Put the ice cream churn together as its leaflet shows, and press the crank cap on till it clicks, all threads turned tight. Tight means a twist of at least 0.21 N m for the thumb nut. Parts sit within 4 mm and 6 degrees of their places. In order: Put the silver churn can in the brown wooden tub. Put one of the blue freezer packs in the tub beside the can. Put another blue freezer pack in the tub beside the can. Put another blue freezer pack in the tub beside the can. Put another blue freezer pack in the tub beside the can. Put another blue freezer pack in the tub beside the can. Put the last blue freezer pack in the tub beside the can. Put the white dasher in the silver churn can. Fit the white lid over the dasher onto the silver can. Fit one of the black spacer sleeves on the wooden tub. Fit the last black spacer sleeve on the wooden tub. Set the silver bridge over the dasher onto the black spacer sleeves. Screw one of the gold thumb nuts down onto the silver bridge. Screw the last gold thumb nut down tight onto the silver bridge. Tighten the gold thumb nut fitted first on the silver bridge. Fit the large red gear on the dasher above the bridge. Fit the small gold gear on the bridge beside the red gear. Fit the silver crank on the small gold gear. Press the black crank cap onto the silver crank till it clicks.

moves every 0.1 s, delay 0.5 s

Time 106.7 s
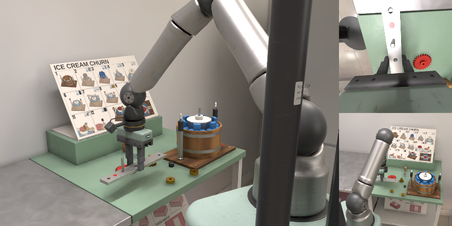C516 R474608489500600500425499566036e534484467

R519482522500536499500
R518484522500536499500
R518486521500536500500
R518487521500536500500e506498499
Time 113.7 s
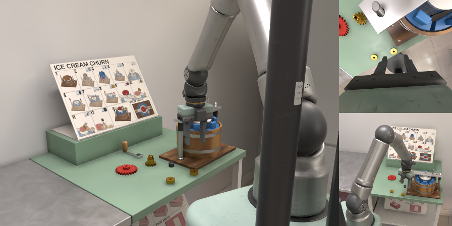C516 R521607512500600500588500547047e547477463

hold
hold
hold
R500510500
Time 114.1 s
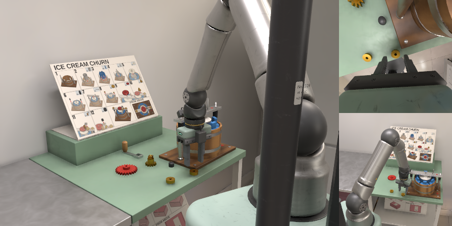C516 R520620509500600500583500556047e545483470

R500519500
R500520501
R500516501
R500509500
hold
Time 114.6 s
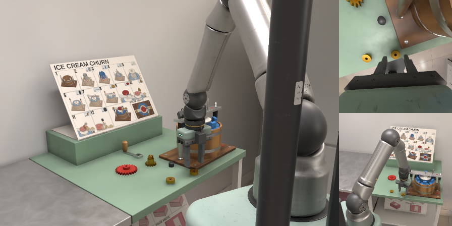C516 R520620510500600500583500556047e545483470

R500500499
R500500499500499500468
hold
R500500500
